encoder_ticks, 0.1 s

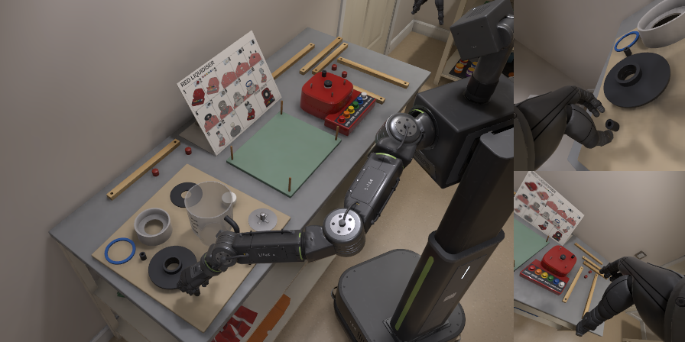R joints 145 51 -110 114 106 -71 41, 448 -153 1286, 0 0 -100, 94 35 0, 81, tips 13 -10 103, 18 89 104, 3 90 105, -11 90 102, -24 88 86. L joints 111 131 -115 67 65 -42 26, 54 812 899, 0 0 -100, -22 -98 0, 32, tips 13 -17 104, 20 -61 105, 6 -62 105, -8 -34 55, -18 -33 50. Torso joints 764. Base. Camera -583 884 2051, 62 -26 -74, -40 -92 -1
3703,2634,798,3341,3259,1237,2517,81,13,-10,103,18,89,104,3,90,105,-11,90,102,-24,88,86,3307,3538,738,2810,2785,1573,2346,32,13,-17,104,20,-61,105,6,-62,105,-8,-34,55,-18,-33,50,764,0,0,2048

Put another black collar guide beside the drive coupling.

3703,2634,798,3341,3259,1237,2517,81,13,-10,103,18,89,104,3,90,105,-11,90,102,-24,88,86,3333,3532,703,2784,2784,1596,2340,32,13,-17,104,20,-61,105,6,-62,105,-8,-34,54,-18,-33,50,764,0,0,2048
